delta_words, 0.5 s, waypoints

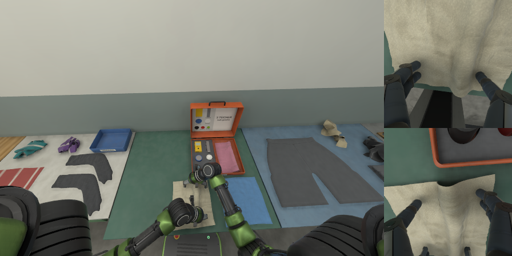R 17 832 268, -6 100 0, 100 6 6, 109, tips 0 -61 145, 12 61 147, -12 69 145. L 5 833 97, -7 100 -1, 100 7 6, 105, tips 0 63 145, 12 -59 147, -12 -60 147. Base. Camera 852, 0 74 67, 100 0 0

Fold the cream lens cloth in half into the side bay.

R right 12 down 4 tipaway 0 close 3t500500500i500503498m500489501 L right 6 down 2 away 1 tipleft 1 open 1t500501501i500500500m500500500 B500500500
